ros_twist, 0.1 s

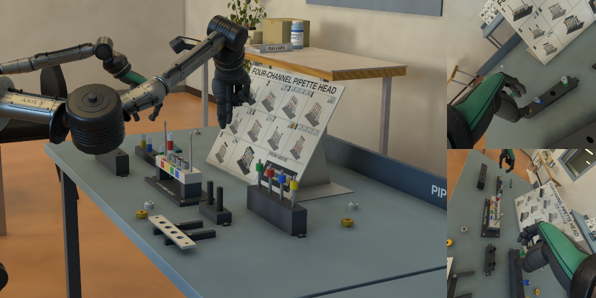R 612 -210 220, 1 1 -100, 49 87 1, 33, tips 15 23 124, 24 71 125, 6 71 125, -10 40 66, -22 39 60. L 621 338 123, 0 0 -100, -100 8 0, 28, tips 15 -26 124, 23 -68 126, 6 -68 125, -10 -40 66, -21 -39 60. Base. Camera -50 -1624 548, 41 88 -24, 91 -42 0

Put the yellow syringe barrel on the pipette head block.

right_twist: {linear: {x: 0.000, y: 0.000, z: 0.000}, angular: {x: 0.00, y: 0.00, z: 0.00}}
right_gripper: {position: 0.033}
right_thumb: {thumb_x: 0.000, thumb_y: 0.000, thumb_z: 0.000}
right_index: {index_x: 0.000, index_y: 0.000, index_z: 0.000}
right_middle: {middle_x: 0.000, middle_y: 0.000, middle_z: 0.000}
right_ring: {ring_x: 0.000, ring_y: 0.000, ring_z: 0.000}
right_little: {little_x: 0.000, little_y: 0.000, little_z: 0.000}
left_twist: {linear: {x: 0.011, y: 0.094, z: -0.106}, angular: {x: -0.01, y: 0.01, z: 0.22}}
left_gripper: {position: 0.028}
left_thumb: {thumb_x: 0.000, thumb_y: 0.000, thumb_z: 0.000}
left_index: {index_x: 0.000, index_y: 0.000, index_z: 0.000}
left_middle: {middle_x: 0.000, middle_y: 0.000, middle_z: 0.000}
left_ring: {ring_x: 0.000, ring_y: 0.000, ring_z: 0.000}
left_little: {little_x: 0.000, little_y: 0.000, little_z: 0.000}
cmd_vel: {linear: {x: 0.000, y: 0.000}, angular: {z: 0.00}}
